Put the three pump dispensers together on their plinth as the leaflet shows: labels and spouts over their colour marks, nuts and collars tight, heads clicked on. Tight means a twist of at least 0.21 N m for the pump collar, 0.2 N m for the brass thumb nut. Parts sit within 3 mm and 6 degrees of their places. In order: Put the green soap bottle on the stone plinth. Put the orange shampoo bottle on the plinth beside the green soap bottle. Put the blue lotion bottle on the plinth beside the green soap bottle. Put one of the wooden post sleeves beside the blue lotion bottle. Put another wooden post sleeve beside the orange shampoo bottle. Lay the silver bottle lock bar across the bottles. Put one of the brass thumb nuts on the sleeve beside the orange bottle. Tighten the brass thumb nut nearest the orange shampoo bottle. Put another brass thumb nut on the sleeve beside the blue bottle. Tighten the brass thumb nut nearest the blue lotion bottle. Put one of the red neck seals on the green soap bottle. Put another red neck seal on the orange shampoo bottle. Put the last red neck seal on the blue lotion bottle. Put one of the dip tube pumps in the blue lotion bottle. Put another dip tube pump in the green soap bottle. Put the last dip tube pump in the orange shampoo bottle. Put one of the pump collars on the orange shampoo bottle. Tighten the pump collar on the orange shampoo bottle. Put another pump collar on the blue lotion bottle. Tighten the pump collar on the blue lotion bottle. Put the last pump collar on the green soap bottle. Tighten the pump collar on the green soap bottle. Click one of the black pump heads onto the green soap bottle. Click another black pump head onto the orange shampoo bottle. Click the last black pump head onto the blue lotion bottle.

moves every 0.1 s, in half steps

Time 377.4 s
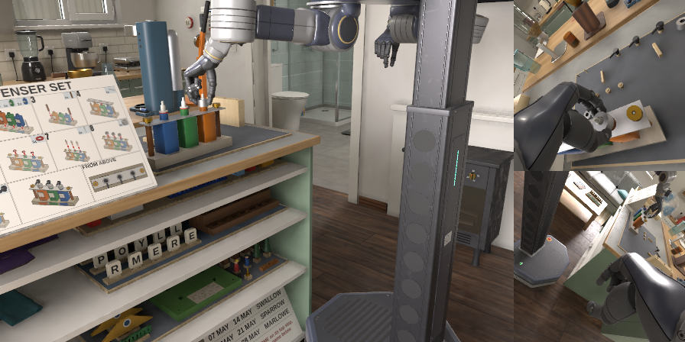C519 R626540677500600500432500426018t515524624i515570626m507543574r490540566l479539559e685510642 L457553574500600499583499445025t516473624i523433625m506434625r491460560l479460554e488499481

L502500500502580500500t499491498i499506499m500505499l500499498
L500500500502580498500r499499498l500499498
L500502498502580498500t499491498m500504499
L502502498502584500500i500505499l500499499e489540513
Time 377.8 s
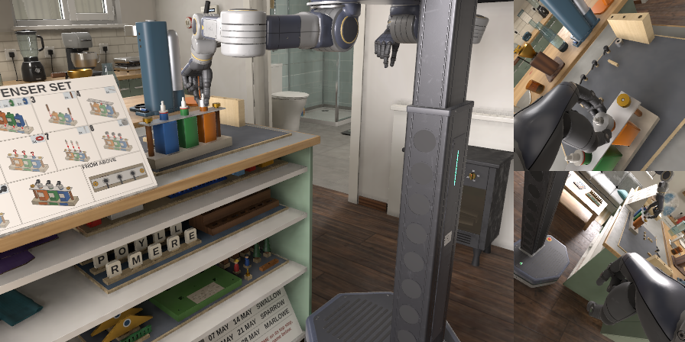C519 R626540677500600500432500426018t515524624i515570626m507543574r490540566l479539559e685510642 L457553574500600499537499407026t516474624i523433626m506433625r490459557l479459552e492507477

L502500498500588500500t499492498r500499499
L502500498500594500500e466530541
L502500498500600500500i499504499r500498499
L502500498500604500500e449512575
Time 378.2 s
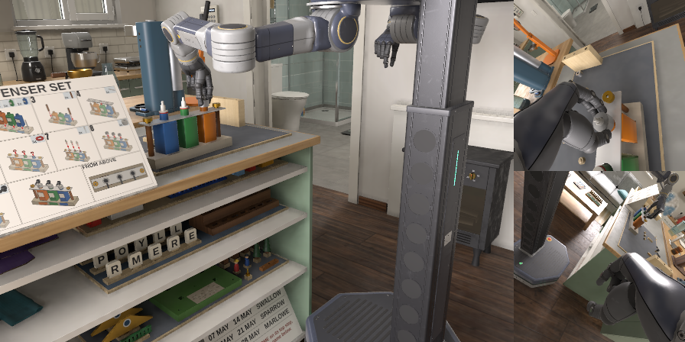C519 R626540677500600500432500426018t515524624i515570626m507543574r490540566l479539559e685510642 L457553574500600500469500405026t515474624i524434626m506433625r490458556l478458551e485513485

L502502500500606500500
L502500498500604500500t499490498i499505499e452484589
L502500498500604500500
L502500498500582502500t500489497m500505498e469472575
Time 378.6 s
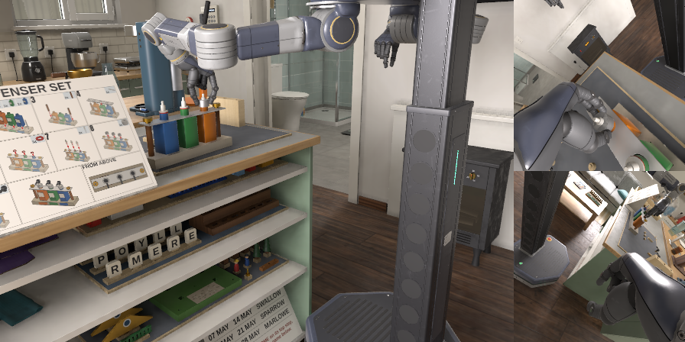C519 R626540677500600500432500426018t515524624i515570626m507543574r490540566l479539559e685510642 L458553574500600501411501455026t515474624i524434626m506433625r490457556l478458551e475512504

L502500500498540502500
hold
hold
L500500496t500488497i499506498
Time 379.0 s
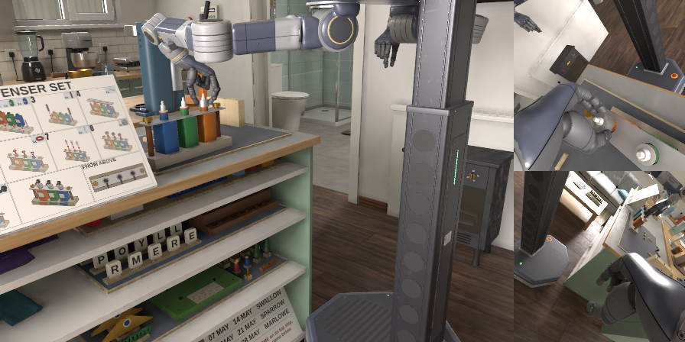C519 R626540677500600500432500426018t515524624i515570626m507543574r490540566l479539559e685510641 L458553574500600500404500471026t515474624i524434626m506434625r490457556l478458551e474509508

L500500498500500500500
Lt500487497
Lt500490498i499504499m500504499
Lt500497500i500502500m500501500
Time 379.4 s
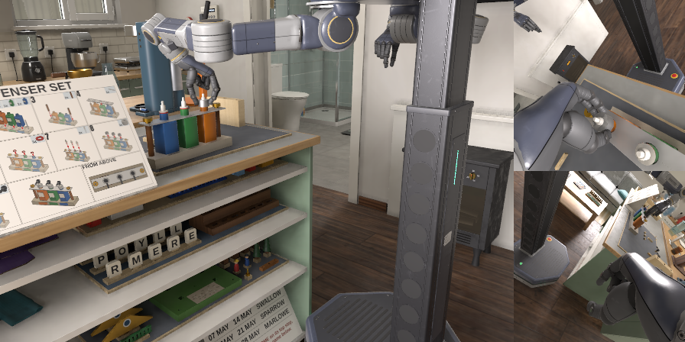C519 R626540677500600500432500426018t515524624i515570626m507543574r490540566l479539559e685510641 L458553574500600500404500471026t515474624i523434625m506434625r490457556l478458551e474509508

L502500498500492500500t500501500i500499500m500499500
L502500496500458500500t500502500i500498500m500498500
L502500496500422500500t500503500i500496500m500496500e526510431
L500498496500404502500t500503500i500496500m500496500
